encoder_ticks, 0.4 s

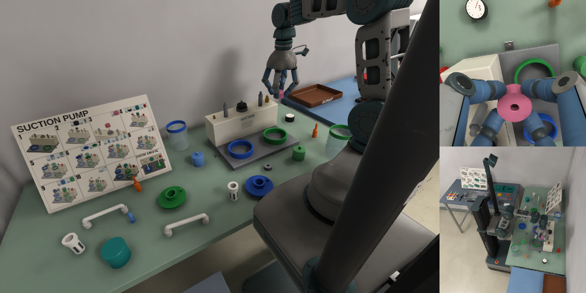R joints 73 -74 14 91 1 75 -127, 493 -160 204, 1 0 -100, -59 81 -1, 34, tips 0 -23 157, 26 0 157, 0 30 157, -27 0 157. Torso joints 586. Base. Camera -130 376 534, 75 -30 -59, -43 -90 -9
2883,1211,2205,3082,2057,2900,604,34,0,-23,157,26,0,157,0,30,157,-27,0,157,586,0,0,2048

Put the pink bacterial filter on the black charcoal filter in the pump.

2716,1263,2254,2944,2050,2992,724,20,0,-11,151,8,0,148,0,10,148,-7,0,148,586,0,0,2048
